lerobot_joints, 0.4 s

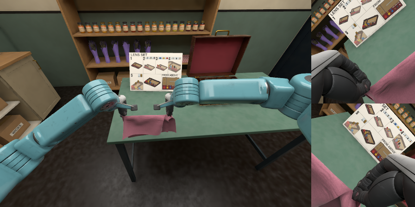R joints 92 34 -95 113 -131 79 -96, 500 -102 197, 0 0 -100, 100 0 0, 0, tips 18 43 123, 21 51 125, 6 46 125. L joints 58 25 -53 113 28 -101 58, 500 104 200, 0 0 -100, -100 0 0, 0, tips 17 -54 120, 21 -60 125, 5 -51 124. Torso joints 371. Base. Head -5 42. Camera 131 -7 594, 74 -6 -67, -9 -100 0
{"right_j1.pos": 92.4, "right_j2.pos": 33.8, "right_j3.pos": -95.0, "right_j4.pos": 112.9, "right_j5.pos": -131.3, "right_j6.pos": 79.4, "right_j7.pos": -95.7, "right_grip.pos": 0, "right_thumb_x.pos": 18.5, "right_thumb_y.pos": 42.5, "right_thumb_z.pos": 123.2, "right_index_x.pos": 20.8, "right_index_y.pos": 50.9, "right_index_z.pos": 125.4, "right_middle_x.pos": 6.5, "right_middle_y.pos": 46.1, "right_middle_z.pos": 124.5, "left_j1.pos": 58.0, "left_j2.pos": 25.2, "left_j3.pos": -53.2, "left_j4.pos": 113.1, "left_j5.pos": 28.4, "left_j6.pos": -101.1, "left_j7.pos": 58.3, "left_grip.pos": 0, "left_thumb_x.pos": 16.9, "left_thumb_y.pos": -54.1, "left_thumb_z.pos": 119.7, "left_index_x.pos": 20.8, "left_index_y.pos": -60.2, "left_index_z.pos": 125.0, "left_middle_x.pos": 4.7, "left_middle_y.pos": -50.7, "left_middle_z.pos": 123.8, "t1.pos": 371.3, "forward.pos": 0.0, "left.pos": 0.0, "turn_left.pos": 0.0, "pan.pos": -4.9, "tilt.pos": 42.0}

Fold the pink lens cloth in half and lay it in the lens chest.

{"right_j1.pos": 87.8, "right_j2.pos": 33.3, "right_j3.pos": -97.8, "right_j4.pos": 111.5, "right_j5.pos": -137.3, "right_j6.pos": 76.5, "right_j7.pos": -93.4, "right_grip.pos": 0, "right_thumb_x.pos": 18.8, "right_thumb_y.pos": 67.2, "right_thumb_z.pos": 110.7, "right_index_x.pos": 19.5, "right_index_y.pos": 31.9, "right_index_z.pos": 116.3, "right_middle_x.pos": 5.1, "right_middle_y.pos": 38.4, "right_middle_z.pos": 119.9, "left_j1.pos": 53.3, "left_j2.pos": 26.2, "left_j3.pos": -55.5, "left_j4.pos": 112.1, "left_j5.pos": 24.2, "left_j6.pos": -96.0, "left_j7.pos": 59.0, "left_grip.pos": 0, "left_thumb_x.pos": 18.2, "left_thumb_y.pos": -69.2, "left_thumb_z.pos": 111.3, "left_index_x.pos": 19.9, "left_index_y.pos": -43.3, "left_index_z.pos": 118.4, "left_middle_x.pos": 5.0, "left_middle_y.pos": -44.7, "left_middle_z.pos": 120.4, "t1.pos": 371.3, "forward.pos": 0.2, "left.pos": 0.1, "turn_left.pos": 0.0, "pan.pos": -4.8, "tilt.pos": 42.0}
